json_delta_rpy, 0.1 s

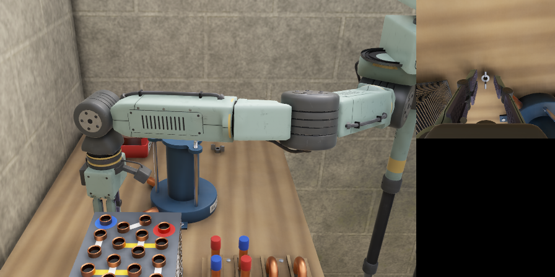R 802 262 26, 0 0 -100, -6 -100 0, 34. Base. Camera 563 933 568, 6 -89 -45, -100 -7 0

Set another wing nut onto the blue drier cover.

{"arm": {"position": {"x": -0.3, "y": 0.0, "z": -2.7}}}
